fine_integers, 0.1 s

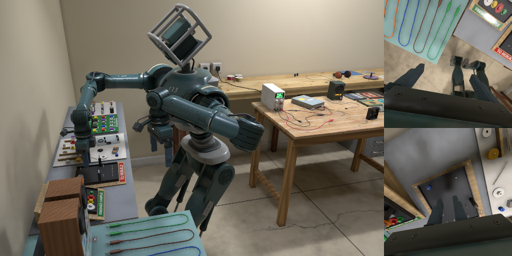R 478 -68 76, 1 0 -100, -41 -91 -1, 24. L 284 289 232, 0 0 -100, 0 -100 0, 110. Base. Camera 646 1144 755, -45 -79 -41, -87 49 0
47774,-6771,7606,-30661,6620,-181,2404,28353,28890,23233,31397,12,-75,11000,0,0,0

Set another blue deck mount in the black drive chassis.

43252,-9899,9219,-30069,9020,-43,2404,28369,28853,23251,31401,10,-74,11000,-14,10,-1
